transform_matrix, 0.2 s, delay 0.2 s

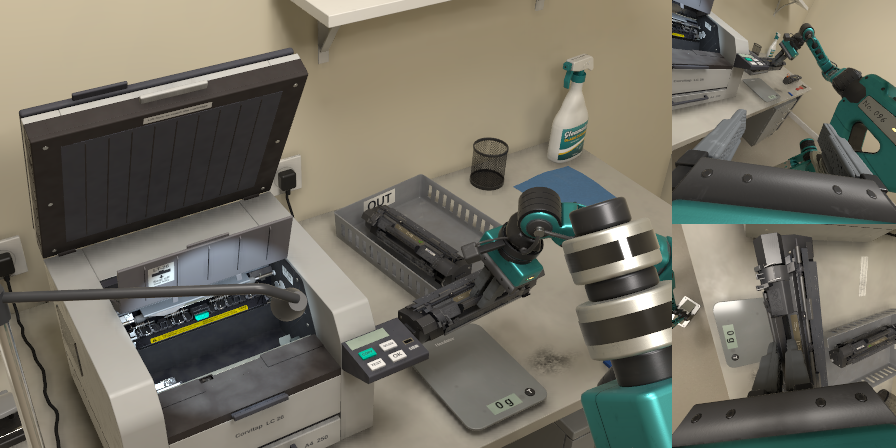R 277 -506 206, 32 -13 -94, 72 -61 33, 11. L 379 82 298, -28 -94 -21, -93 21 31, 94. Camera 216 625 1146, 22 -78 -58, -96 -27 0
right matrix: 0.614 0.720 0.322 0.277 0.782 -0.610 -0.126 -0.506 0.106 0.330 -0.938 0.206; gripper: 0.011
left matrix: 0.246 -0.927 -0.282 0.379 -0.280 0.211 -0.937 0.082 0.928 0.309 -0.208 0.298; gripper: 0.094

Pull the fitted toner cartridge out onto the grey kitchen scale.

right matrix: 0.672 0.679 0.296 0.272 0.733 -0.667 -0.135 -0.504 0.106 0.308 -0.946 0.116; gripper: 0.000
left matrix: 0.246 -0.927 -0.282 0.379 -0.279 0.211 -0.937 0.082 0.928 0.309 -0.207 0.298
